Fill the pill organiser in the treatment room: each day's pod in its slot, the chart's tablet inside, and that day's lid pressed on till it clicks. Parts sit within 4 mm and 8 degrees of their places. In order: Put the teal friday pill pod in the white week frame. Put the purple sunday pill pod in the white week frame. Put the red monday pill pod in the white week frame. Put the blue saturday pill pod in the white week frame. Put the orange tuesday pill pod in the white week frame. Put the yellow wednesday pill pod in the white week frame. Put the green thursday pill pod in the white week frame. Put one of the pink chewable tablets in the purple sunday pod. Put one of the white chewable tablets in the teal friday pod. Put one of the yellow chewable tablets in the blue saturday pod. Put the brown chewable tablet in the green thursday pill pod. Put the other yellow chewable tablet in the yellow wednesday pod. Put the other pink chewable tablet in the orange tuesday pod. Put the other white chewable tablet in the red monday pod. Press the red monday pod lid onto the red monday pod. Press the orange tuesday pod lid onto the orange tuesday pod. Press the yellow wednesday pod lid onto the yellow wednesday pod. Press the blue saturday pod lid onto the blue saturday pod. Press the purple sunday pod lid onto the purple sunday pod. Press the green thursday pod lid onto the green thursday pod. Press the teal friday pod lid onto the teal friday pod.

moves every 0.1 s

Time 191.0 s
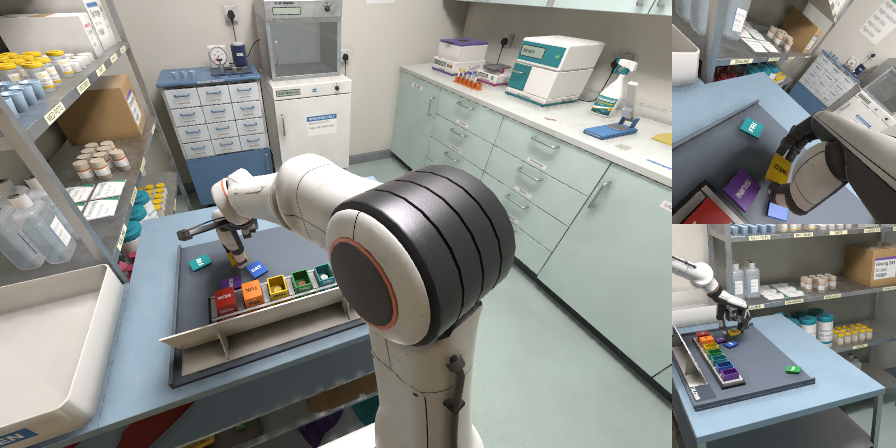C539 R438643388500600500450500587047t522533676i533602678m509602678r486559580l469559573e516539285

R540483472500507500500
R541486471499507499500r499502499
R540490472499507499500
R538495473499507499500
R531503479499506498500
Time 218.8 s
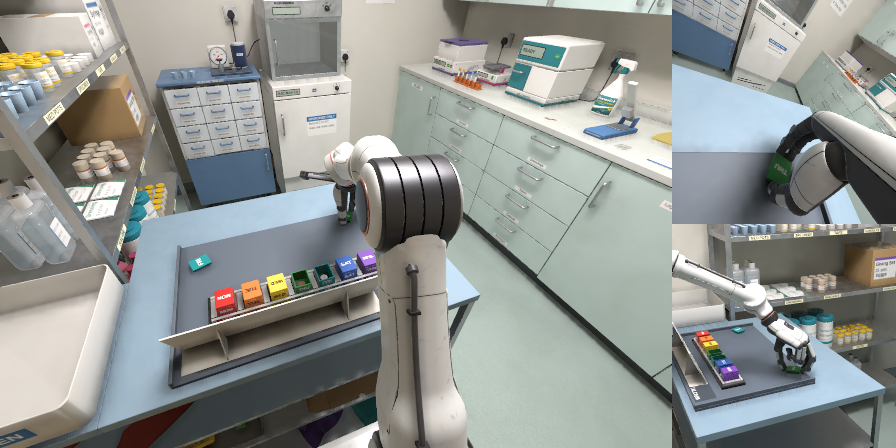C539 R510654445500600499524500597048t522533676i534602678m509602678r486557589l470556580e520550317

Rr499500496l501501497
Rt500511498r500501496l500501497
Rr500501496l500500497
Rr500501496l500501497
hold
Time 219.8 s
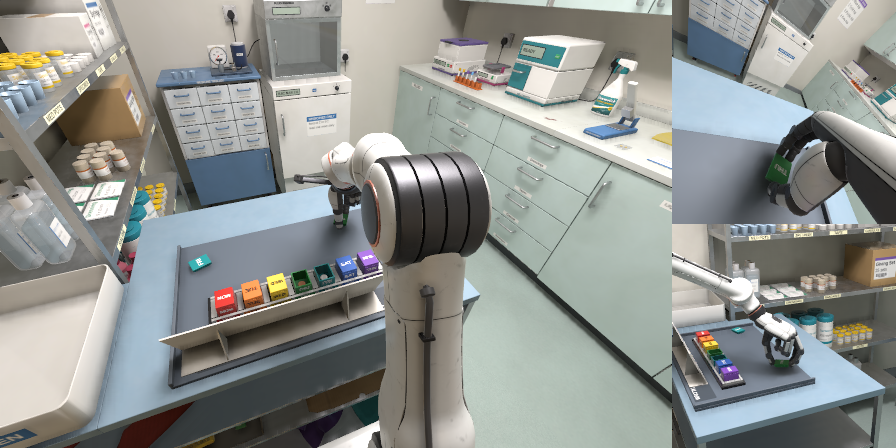C539 R504648432500600500513500599047t521533676i533602678m509602678r486560580l469559572e521545307

R479488450499489500500
R480489449499489500500
R479489449499488501500
R479489448499488501500
R479489449498489500500
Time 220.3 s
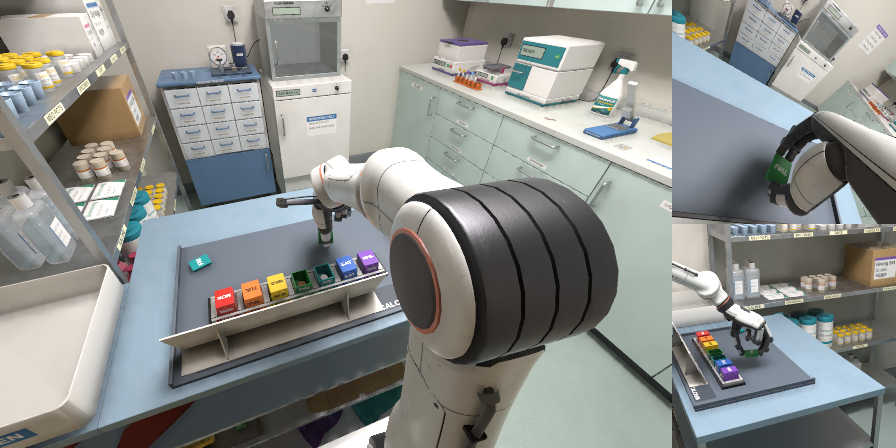C539 R493642405501600502492498600047t521533676i533602678m509602678r485560580l469559572e524538282

R479489450498489500500
R479489449498488501500
R480491450498488501500
R480494452498489500500
R483500460498491500500
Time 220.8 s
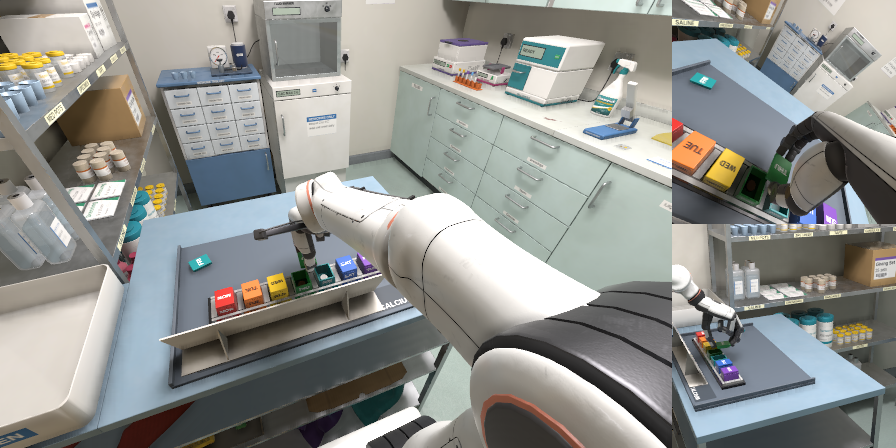C539 R483638381501600502473499596047t521533676i533602678m509602678r485560580l469559572e531537259

R488508472498493501500
R494510485498496501500
R497505494
R499501498
hold
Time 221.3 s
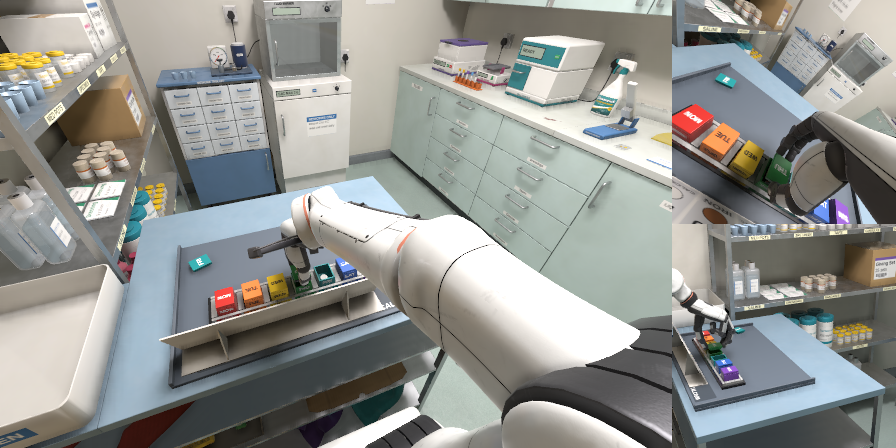C539 R479641373501600500466500594047t521533676i533602678m509602678r485560580l469559572e533538255

hold
hold
hold
R500500501
hold
hold
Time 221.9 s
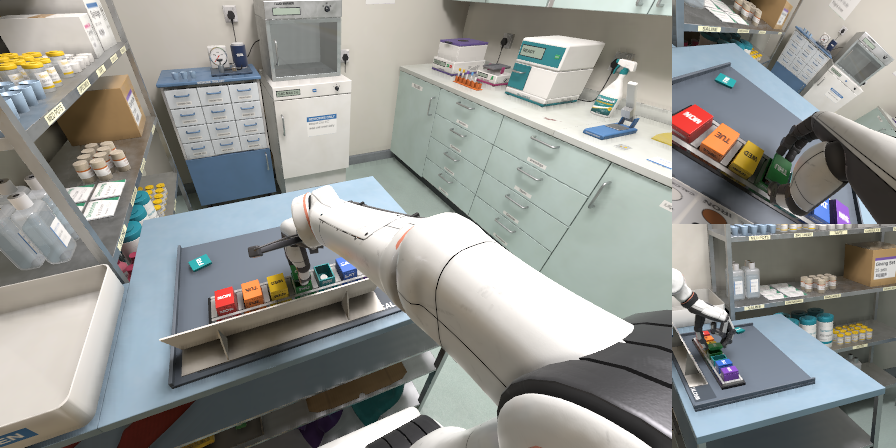C539 R479641373501600500466500594047t521533676i533602678m509602678r485560580l469559572e533538256

hold
R501507499t502518496i499490498m499490497r500501500l501500501
R501514499t503527493i499486497m499486495
R501514499t503529493i499485497m499485495
R501509500500500500500t503530492i499484496m500485495
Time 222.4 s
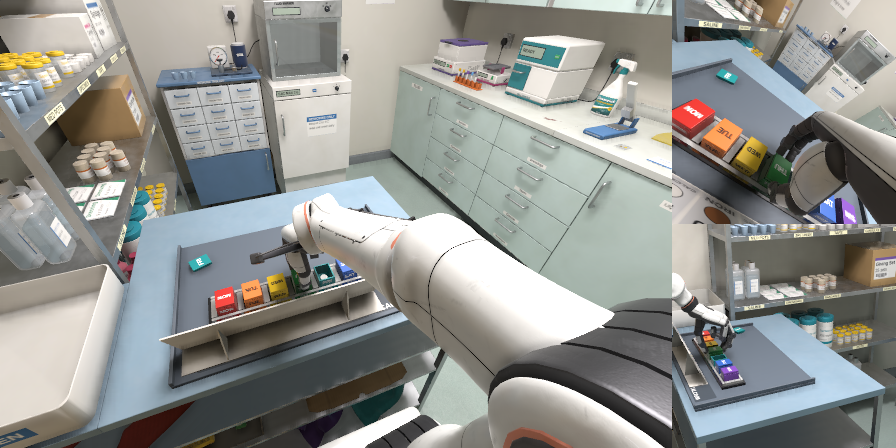C539 R479645373501600500466500594046t522533676i534601678m508601677r486561580l469560573e532538257

R501509499r500501499
R501512499l500500499
R501515499
R501516499
R501516498
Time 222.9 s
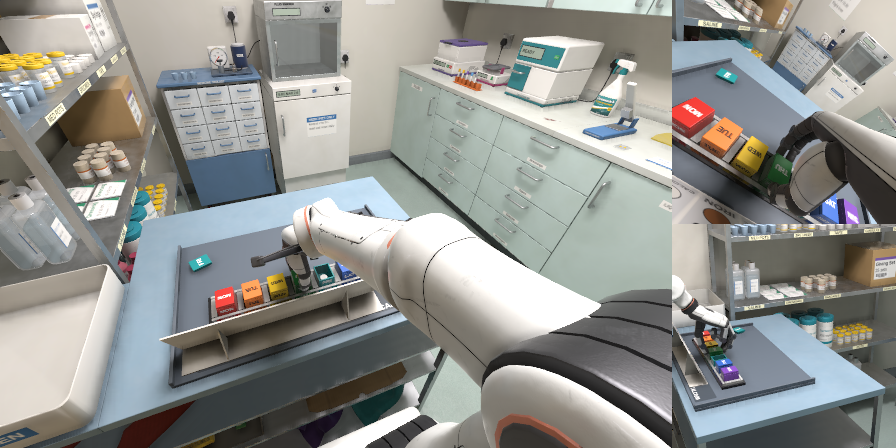C539 R479646374500600501466499594045t521532676i534599677m509599676r486561579l469560572e531538259

hold
hold
R501509498t502529493i498489498m499489498
R502505498t501520496i499492499m500493499
R502501498t500507499i500497500m500497500
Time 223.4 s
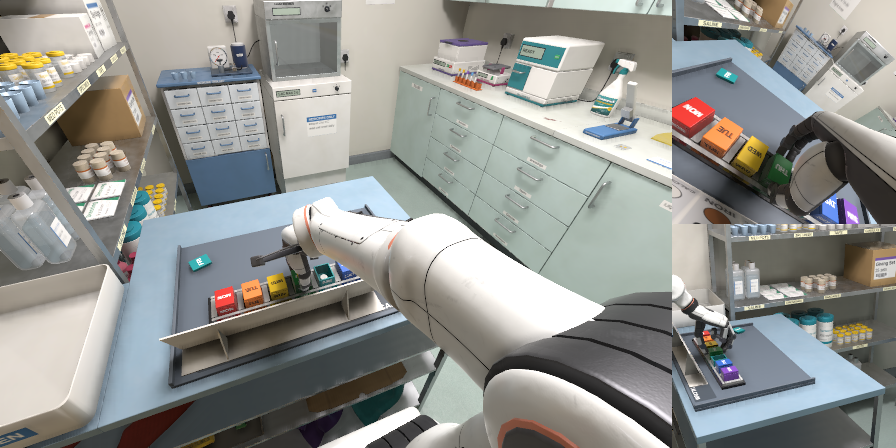C539 R479646374501600501466500594046t521532676i534600677m509600677r486561579l469560572e532538258

R501498498t500499500i501500500m500500499
Rt500499500i500500499m500500499
R501499500t500498499i500501499m500501499
R501499500t500498500i500502500m500501500
Rt500497500i500503500m500503500
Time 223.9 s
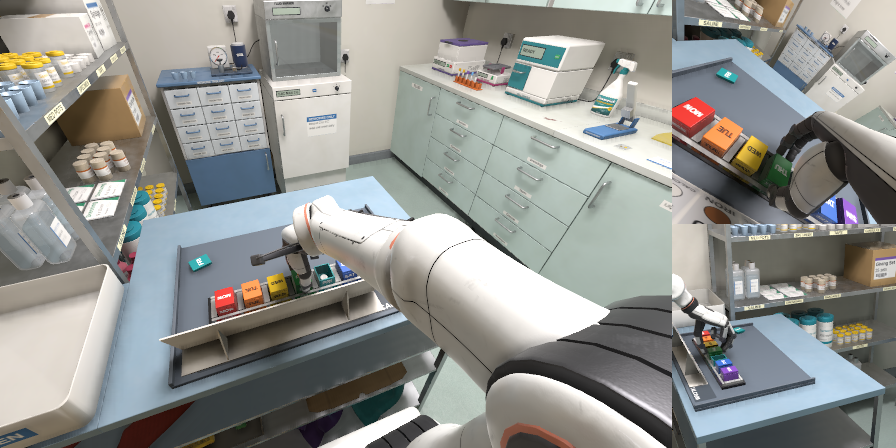C539 R479646373501600500466500594052t521529676i534602677m509602676r486561579l469560572e532538258

hold
hold
R497490501500502500500t500499500i500502501m500501501r500500504l500499502
R492482502500504500500i500501501r500496508l501497508
R482481505500508500500m500501501r500498506l501498505
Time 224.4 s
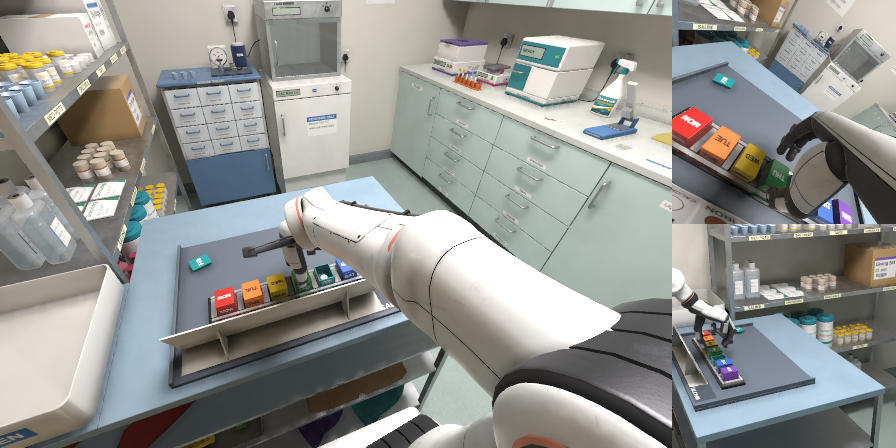C539 R477641374501600500471500596057t521527676i534605678m509605677r486559585l469557577e533538257

R474487507499512500500i499500500m500501501r500497508l501498508
R468492509500515500500r500499507l501499506
R466497509500516500500i500501500
R465500510500517500500
R464502510501517500500r500500501l501500501
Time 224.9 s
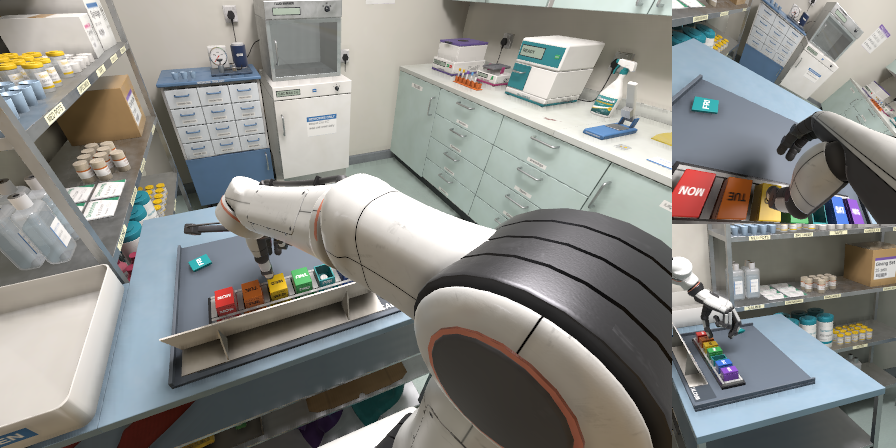C539 R461638378501600499497501600058t521526676i534606678m509606678r486557593l470556584e526537270

R465503509501517501500
R465503509500517501500
R466503509500516500500
R466503509500516500500
R465503509500517501500
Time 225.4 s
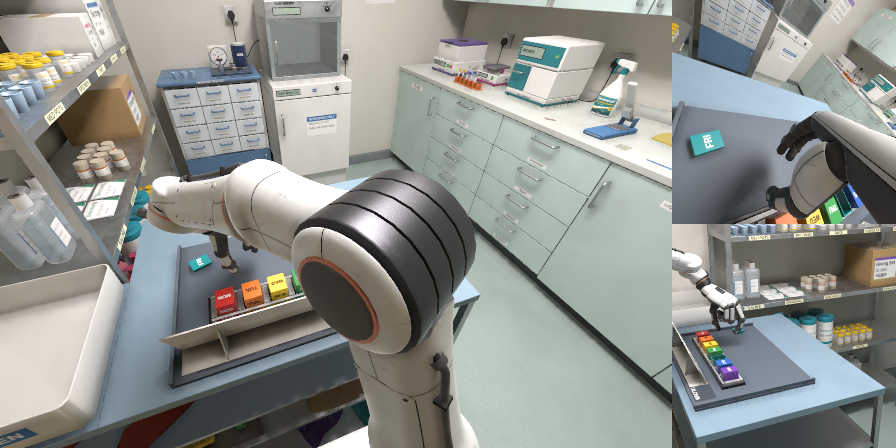C539 R439640384501600499533500594058t521526676i534606678m509606678r486557593l470556584e509540286

R466503509500516501500
R466502510501516500500
R466502510500516500500
R466503509500517500500
R467503509500516500500
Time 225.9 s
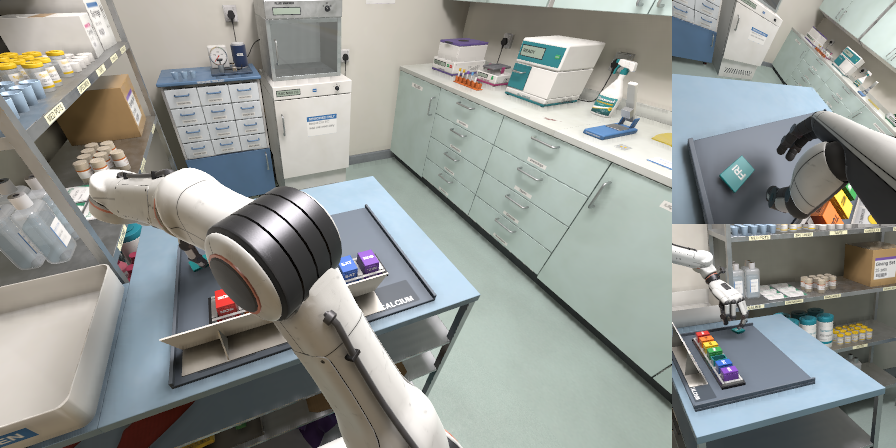C539 R420641390501600500562499579058t521526676i534606678m509606678r486557593l470556584e487552300

R468503509500515501500
R470504509500515501500
R477508507500512501500
R484511504500507501500
R492506502500503501500
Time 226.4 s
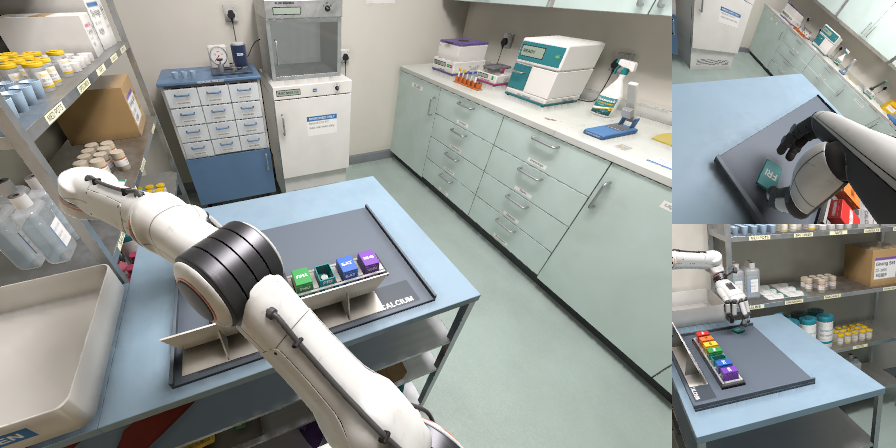C539 R407646393501600500578500563058t521526676i534606678m509606678r486557593l470556584e470571310

hold
hold
hold
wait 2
R502498500
hold
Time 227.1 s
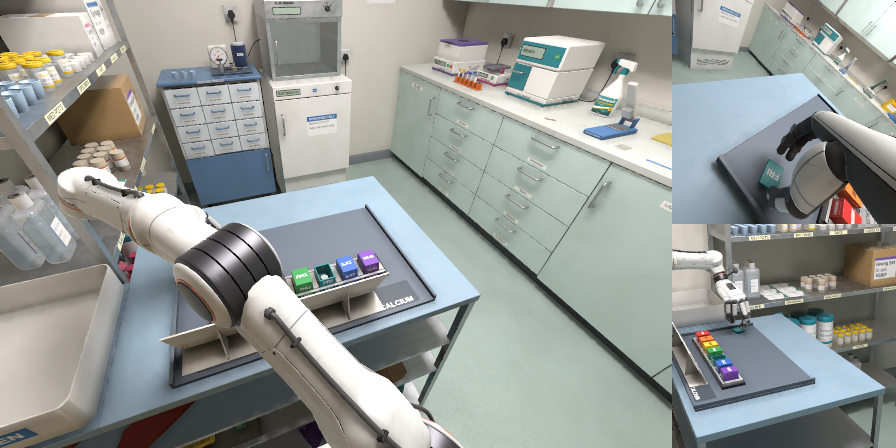C539 R406646394500600500577500563058t521526676i534606678m509606678r486557593l470556584e469572310

hold
hold
R501509499
R501518500
R501519500
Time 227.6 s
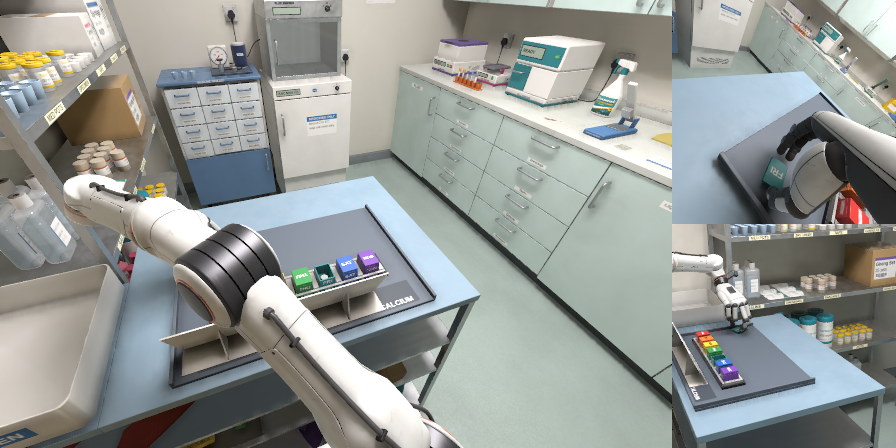C539 R406650394500600500577500563058t521526676i534606678m509606678r486557593l470556584e468572311

R501513499
R502506499
hold
Rm500501500
Rt500502500i500498500m500497500
Rt500505500i500496500m500495500
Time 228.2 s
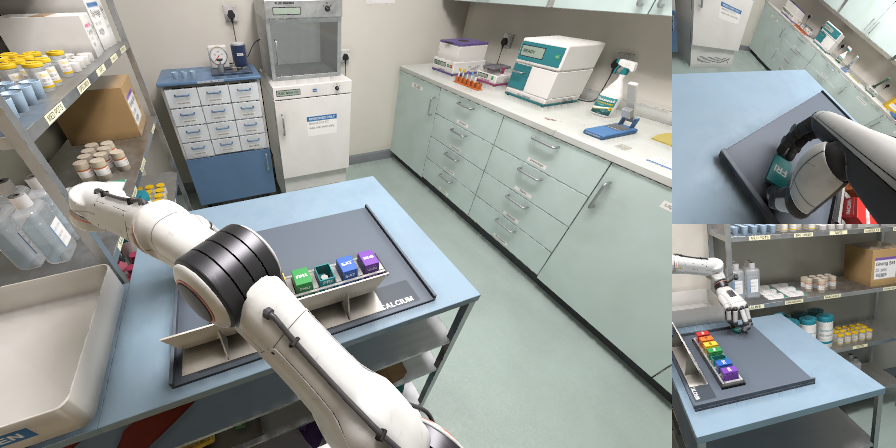C539 R407654394500600500577500563058t521527676i534606678m509606678r486557593l470556584e468573311

Ri500495500
Rt500504500i500496500m500495500
R501499499t500499500i500496500m499500500
Rt501500500i499500500
Rt501505499i499499499m500498499r500500499l500500499
Rt501511498i499497499m500495498r500500496l500500496
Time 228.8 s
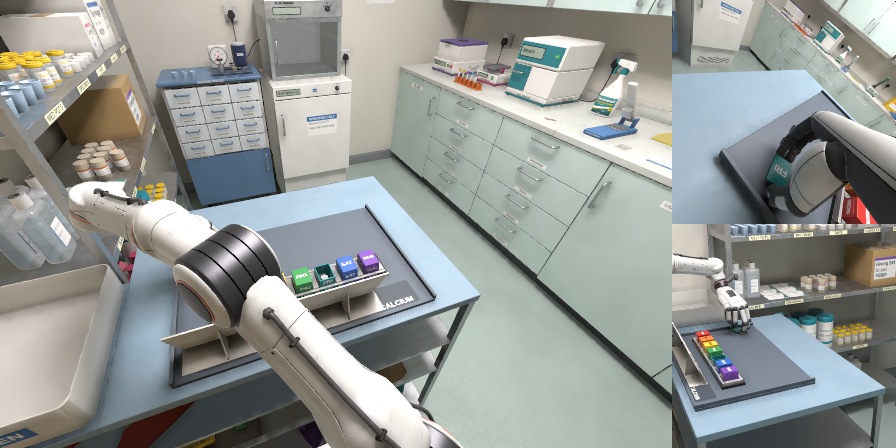C539 R407654394500600500577500563050t522530676i533601678m508601678r486557593l470556584e468573311

Rt500513498i500495499m500494498l501500496
Rr500500496l501501496
Ri500494499r500500496l501501496
Rm500494499r500500496
Rr500501496l500501497
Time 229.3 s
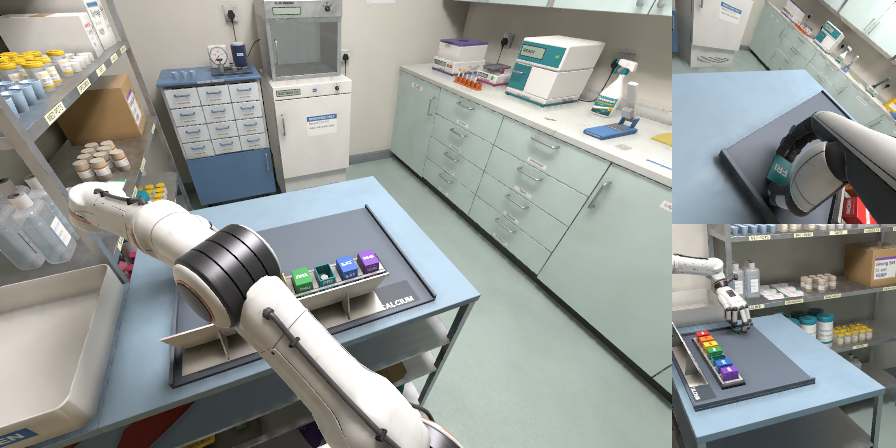C539 R407654394500600500577500563048t521532676i534601678m509600677r486557587l470557578e468573311

R502497499r500501496l500501497
R507490499500498500500
R514483498501495500500r499501496l500501497
R526481496500490500500
R536483493500486500500
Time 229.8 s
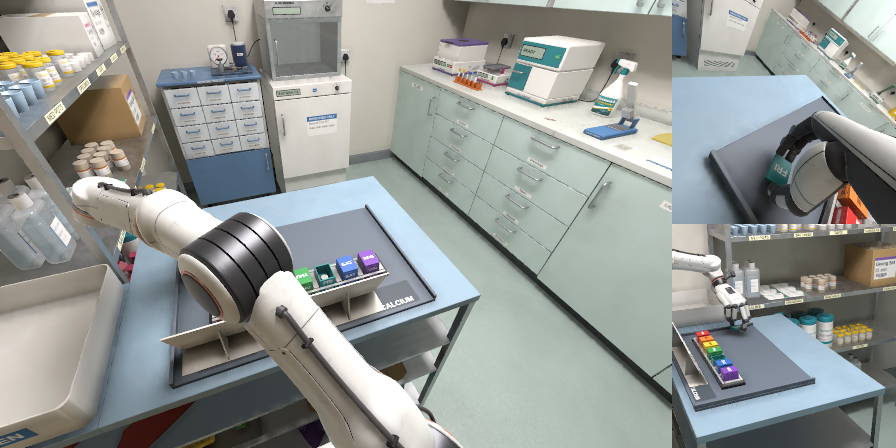C539 R413648393500600500572500570047t521532676i534600678m509600678r486559581l469558573e475564307

R542487493500485500500t501511498r500502498l500501499
R543490492500483500500
R543492492500483500500
R544492492500483500500
R544492492500484499500
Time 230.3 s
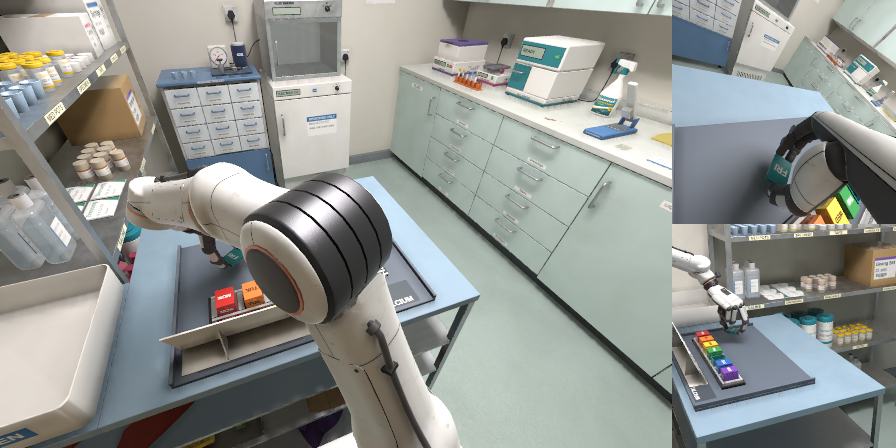C539 R435643389499600500545500589047t521532676i534600678m509600678r486560579l469559572e499544294

R543491492500484499500
R543491493500484500500
R544491493500484500500
R543492493500483500500
R542492493500483500500
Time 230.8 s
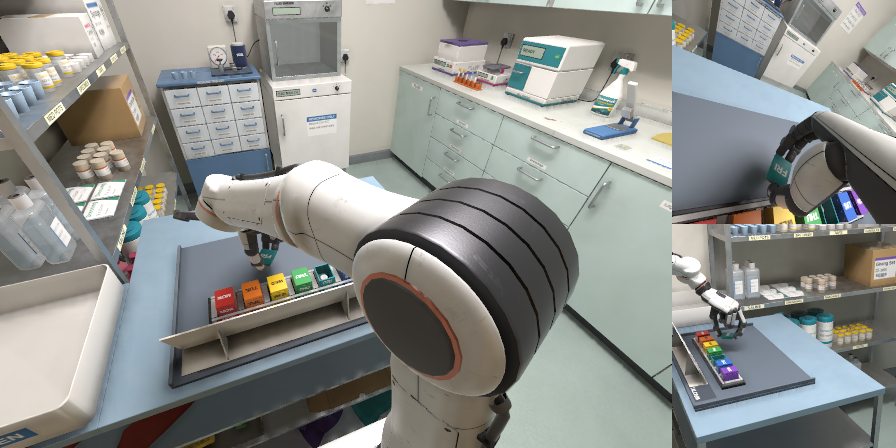C539 R458639385500600499515501599047t521532676i534600678m509600678r486560579l469559572e520537278

R544492492500484499500
R543492492500484500500
R539493494500485500500
R536494495500486499500
R534497494500487499500
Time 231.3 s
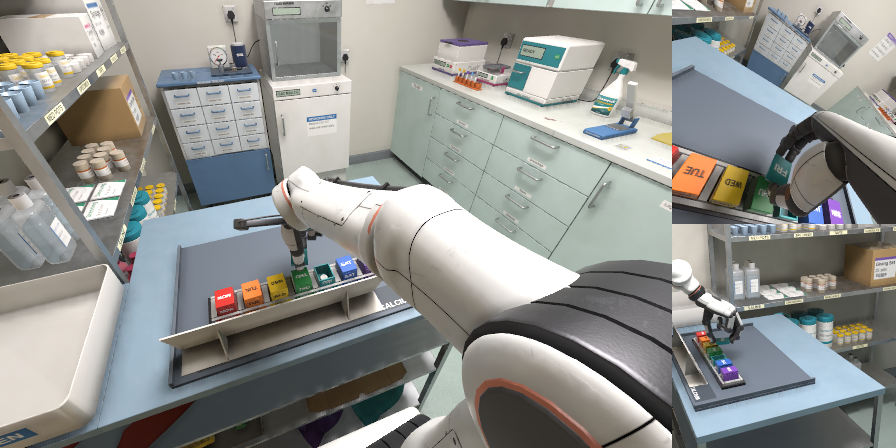C539 R480636381500600499484501599047t521532676i534600678m509600678r486560579l469559572e531537261

R532500494500488500500
R529504495499489499500
R523510497500491499500
R515514498500494500500
R508510499
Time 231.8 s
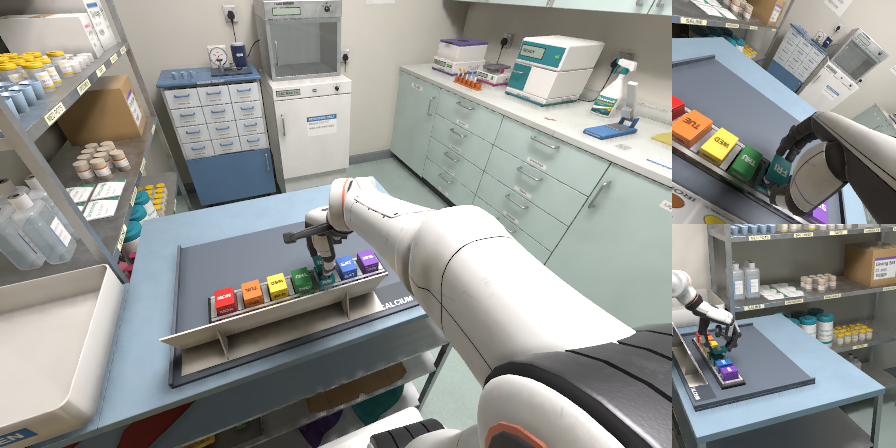C539 R493639379500600500466500594047t521532676i534600678m509600678r486560579l469559572e530538255

R502504500
R500500500500500499500
hold
hold
hold
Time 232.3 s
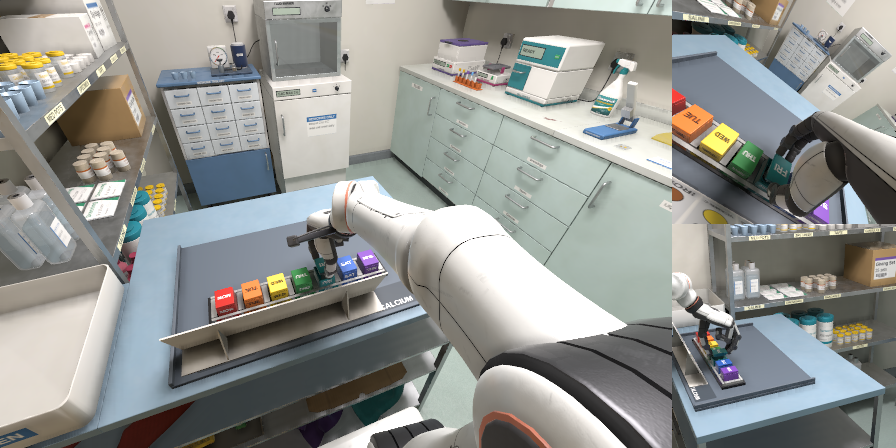C539 R494641379501600499466501594047t521532676i534600678m509600678r486560579l469559572e530538256

hold
R500500499
R499501499
hold
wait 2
R501507500t502518496i499492499m499491497r499501501
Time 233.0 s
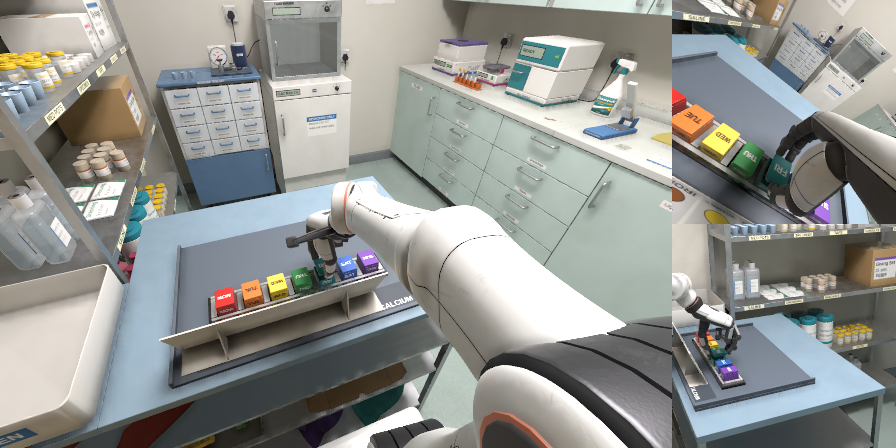C539 R493641379501600499466501594047t521532676i534600678m509600678r486560579l469559572e530538256

R501513500500499501500t503528493i499487497m499486495
R500514499t503529493i498486497m499485495r500501500
R500510500t502530492i498485497m500484495
R501508500
R501512499
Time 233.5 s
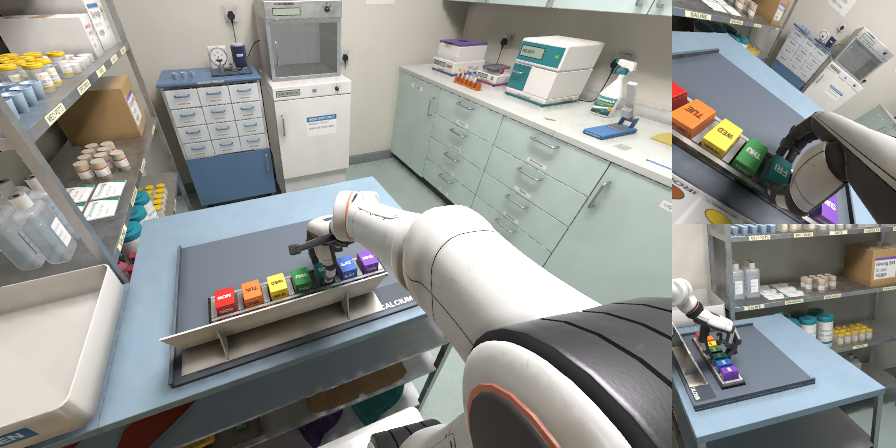C539 R493645379500600500465500594046t522532676i533599678m509599677r486561580l469559572e529538259

R501515499500500499500
R501517499
hold
R501514498
hold
hold
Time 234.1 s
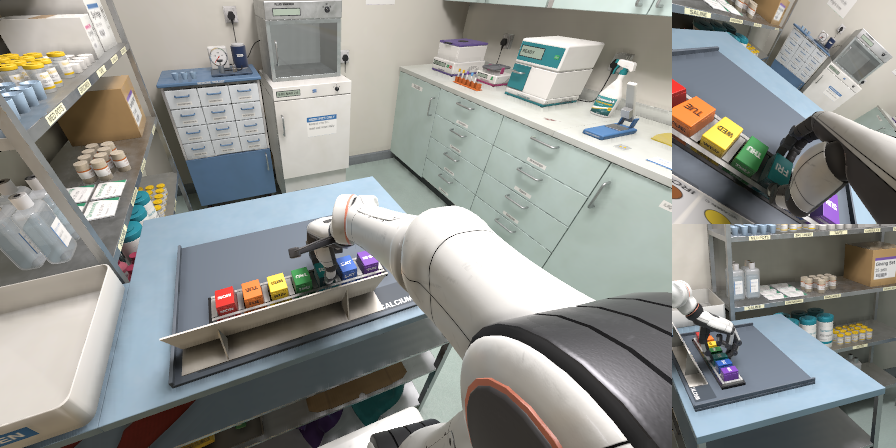C539 R493647380500600501465499594046t522531676i533598677m509598676r486561580l469559572e529537259

R500509498t502526494i499489498m500489498r499500499
R501504498t501518497i499492499m500493499
R501501498t500506499i500497499m500497499r500500499
R500498498t500499500i500500499m500500499r501500500
R500498499t500499500i500501500
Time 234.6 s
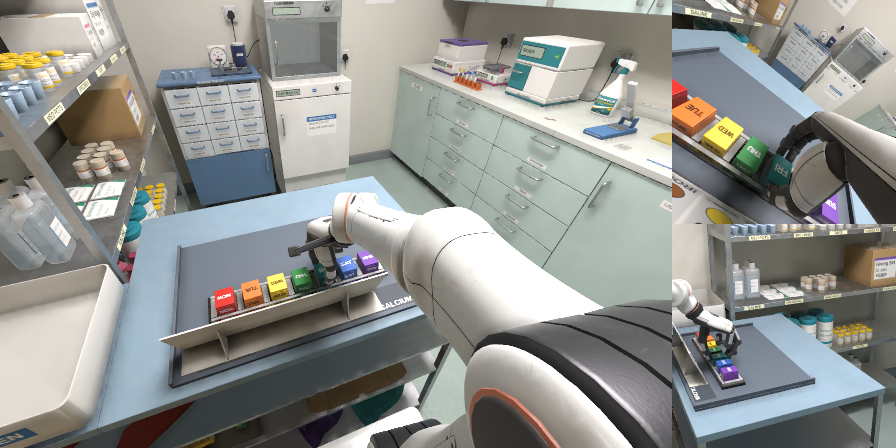C539 R493646379501600500465500594049t522529676i534600677m509599676r486561580l469559572e529538258

Rt500499500i500502500m500501500
Rt500499500i500502500m500502500
Rt500497500i500503500m500504500
Rt500496499
Rt500498499i500503500m500503500r499499502l500499502
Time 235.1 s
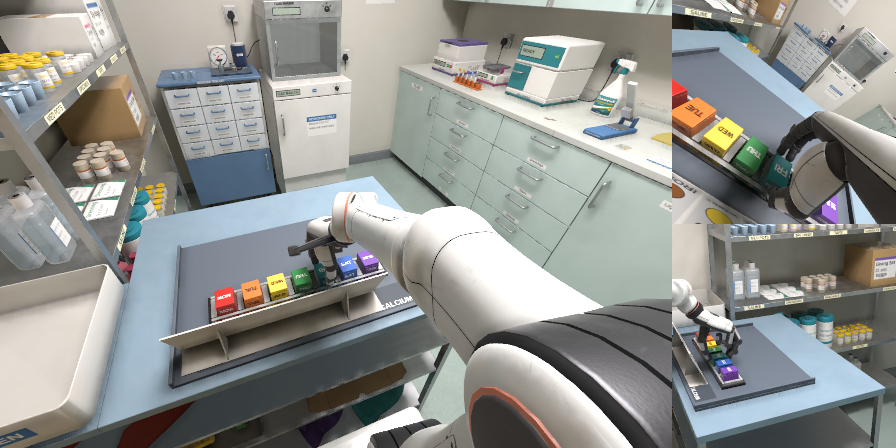C539 R493646379501600500465501594056t521526676i534603678m509604676r487561580l469559572e529538258

R501497499t500499500i500504500m500503501r499499505l501498505
R501489497t500494501i500509501m500509502r499498505l501496506
R502478495t500488501i500514500m500514501r500498509l501498507
R504467491i500512500m500512500
R505459487m500507500r500501505l500501504
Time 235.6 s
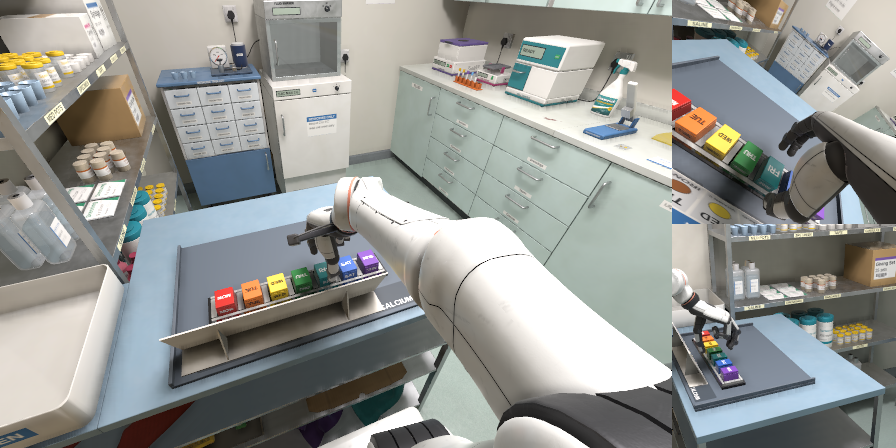C539 R495634376500600500465500594082t521515677i534618678m509618677r486558590l469556581e530539251

R506456485r500500503l501500502
R506457486l501500502
R505465488499500500500r500499502
R504475491l500499502
R502487495r500499501
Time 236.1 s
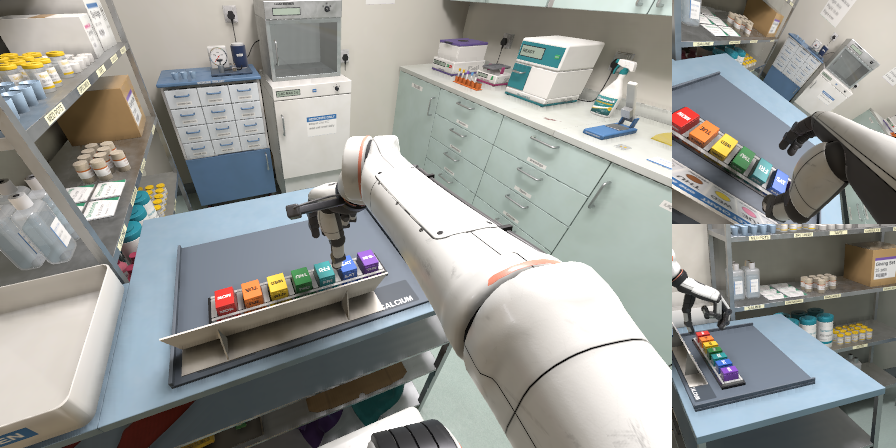C539 R497616370500600501465499594085t521513677i534619678m509619678r486558593l470556584e532543239

R501496499
hold
hold
hold
hold
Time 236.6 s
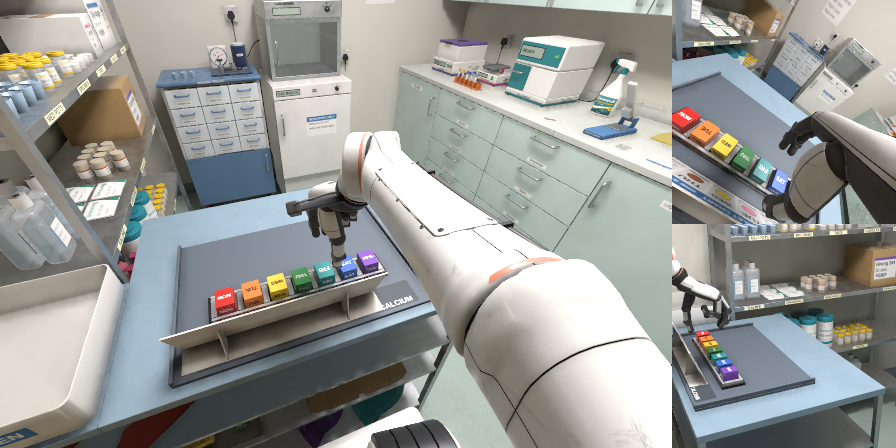C539 R497616369500600500465500594085t521513677i534619678m509619678r486557594l469555585e532543239

hold
hold
hold
hold
hold
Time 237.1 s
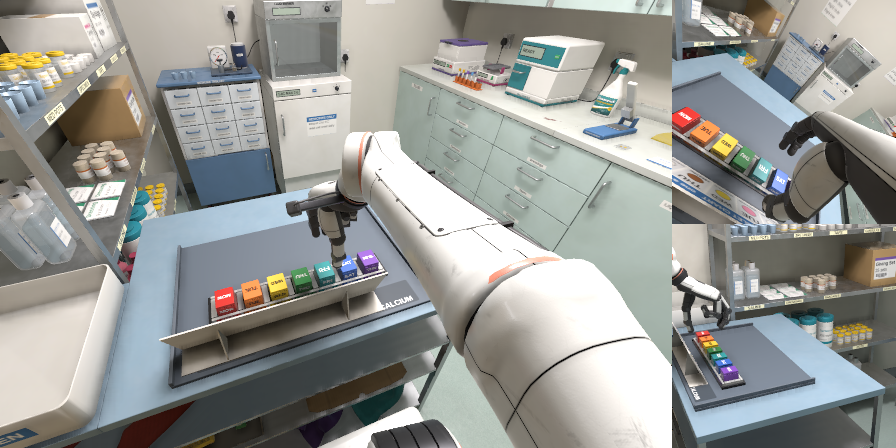C539 R497616369500600500465500594085t521513677i534619678m509619678r486557594l469555585e532543239

done
